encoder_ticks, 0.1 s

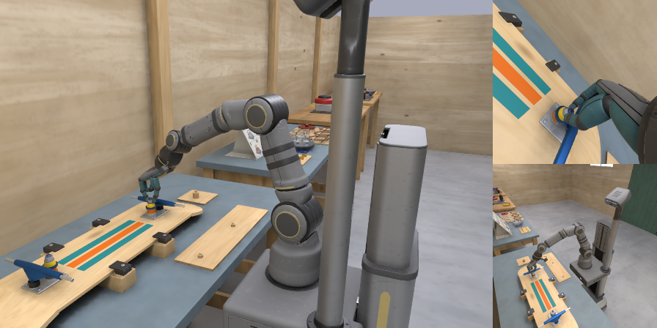R joints 10 14 -2 103 18 29 -27, 543 -58 110, -1 0 -100, 100 4 -1, 3, tips 12 28 104, 13 50 106, 5 37 56. Torso joints 444. Base. Camera -159 841 559, 37 -88 -29, -92 -39 1
2161,2205,2029,3224,2256,2373,1740,3,12,28,104,13,50,106,5,37,56,444,0,0,2048

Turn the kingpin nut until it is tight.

1885,2201,1814,3244,1875,2368,2405,1,14,38,101,15,36,101,5,37,55,444,0,0,2048
